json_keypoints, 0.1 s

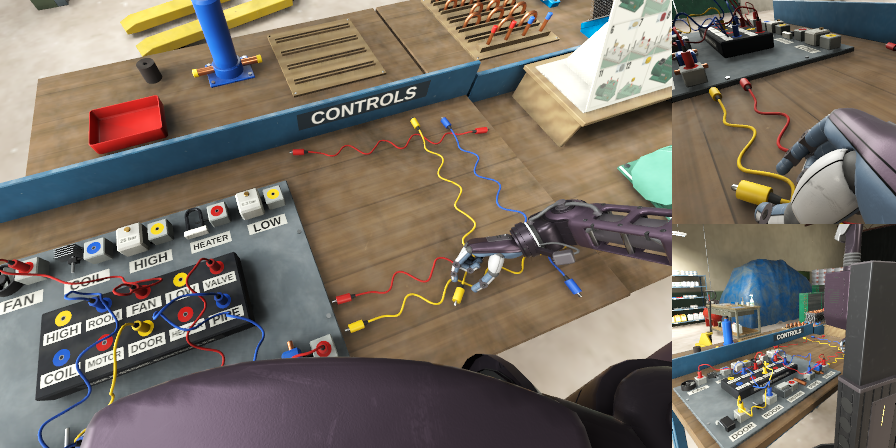R 294 -255 28, -61 33 -72, 48 88 0, 16, tips 13 19 104, 13 59 105, 6 36 62, -8 34 56, -18 33 50. Base. Head 0 62. Camera 115 -3 609, 47 0 -88, 0 -100 0
{"arm": {"points": [367.3, -295.4, 114.4, 285.6, -271.0, 28.1, 302.9, -239.6, 28.1], "thumb": [12.5, 19.3, 104.3], "index": [12.8, 59.3, 105.0], "middle": [5.7, 36.4, 62.5], "ring": [-8.4, 33.8, 55.6], "little": [-18.0, 32.9, 50.0]}, "base": [0.0, 0.0, 0.000], "head": [-0.001, 1.083]}

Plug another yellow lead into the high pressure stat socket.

{"arm": {"points": [356.4, -289.8, 102.0, 274.9, -264.6, 15.7, 292.5, -233.3, 15.7], "thumb": [12.6, 19.5, 104.2], "index": [12.7, 59.2, 105.0], "middle": [5.7, 36.4, 62.6], "ring": [-8.4, 33.9, 55.4], "little": [-17.6, 32.9, 49.8]}, "base": [-0.1, 0.2, 0.000], "head": [0.002, 1.082]}
